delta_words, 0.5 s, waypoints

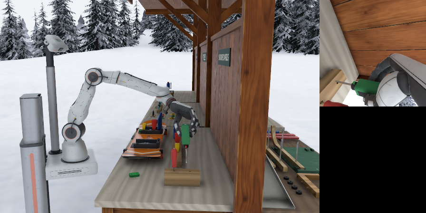R 143 411 1528, -4 70 -71, 100 0 -5, 36, tips 23 37 176, 30 94 178, 6 93 178, -18 92 172, -39 92 155. Base. Camera 677, 0 17 99, 100 0 0

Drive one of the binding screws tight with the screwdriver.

R left 56 up 17 away 113 ccw 1 close 15t500530491i499484495m500491497r501495499l500500500 B500500500
